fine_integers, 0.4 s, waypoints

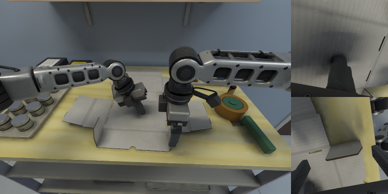R 368 -80 75, 1 0 -100, -100 7 -1, 109. L 484 12 15, -3 -43 -90, -7 -90 43, 0. Base. Head 0 41. Camera 122 0 410, 75 0 -66, 0 -100 0
36850,-8004,7451,-21367,22975,-55,10900,48361,1249,1518,26953,-1010,-169,0,0,0,0,-9,7208

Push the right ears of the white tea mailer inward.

37145,-8010,7371,-21367,22996,-28,10900,48375,1226,340,27038,-1001,-221,20,0,-4,0,-14,7205
